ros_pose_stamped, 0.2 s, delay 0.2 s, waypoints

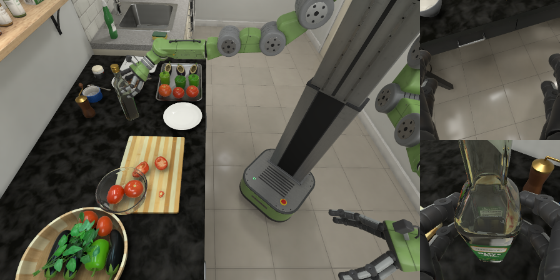R 656 -693 173, 86 -13 -50, -16 -99 0, 59, tips 18 -36 147, 18 39 147, -18 37 147, -18 -39 147. L 626 276 257, 45 -63 -64, -87 -48 -14, 126, tips 18 74 147, 18 -74 147, -18 -74 147, -18 74 147. Camera 940 115 791, -46 -41 -79, -70 71 4
right_pose: {position: {x: 0.6562, y: -0.6927, z: 0.1731}, orientation: {x: 0.863, y: -0.069, z: 0.499, w: 0.038}}
right_gripper: {position: 0.0591}
right_thumb: {thumb_x: 0.0184, thumb_y: -0.0364, thumb_z: 0.1465}
right_index: {index_x: 0.0184, index_y: 0.0388, index_z: 0.1467}
right_middle: {middle_x: -0.0184, middle_y: 0.0374, middle_z: 0.1467}
right_ring: {ring_x: -0.0184, ring_y: -0.0391, ring_z: 0.1466}
left_pose: {position: {x: 0.6258, y: 0.2759, z: 0.2571}, orientation: {x: 0.764, y: -0.484, z: 0.394, w: 0.161}}
left_gripper: {position: 0.1261}
left_thumb: {thumb_x: 0.0184, thumb_y: 0.0740, thumb_z: 0.1466}
left_index: {index_x: 0.0184, index_y: -0.0741, index_z: 0.1465}
left_middle: {middle_x: -0.0184, middle_y: -0.0741, middle_z: 0.1465}
left_ring: {ring_x: -0.0184, ring_y: 0.0741, ring_z: 0.1465}

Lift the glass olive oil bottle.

right_pose: {position: {x: 0.6554, y: -0.6928, z: 0.1738}, orientation: {x: 0.863, y: -0.069, z: 0.498, w: 0.039}}
right_gripper: {position: 0.0398}
right_thumb: {thumb_x: 0.0184, thumb_y: -0.0077, thumb_z: 0.1374}
right_index: {index_x: 0.0184, index_y: -0.0051, index_z: 0.1306}
right_middle: {middle_x: -0.0184, middle_y: -0.0061, middle_z: 0.1306}
right_ring: {ring_x: -0.0184, ring_y: 0.0033, ring_z: 0.1314}
left_pose: {position: {x: 0.6257, y: 0.2759, z: 0.2571}, orientation: {x: 0.764, y: -0.484, z: 0.395, w: 0.161}}
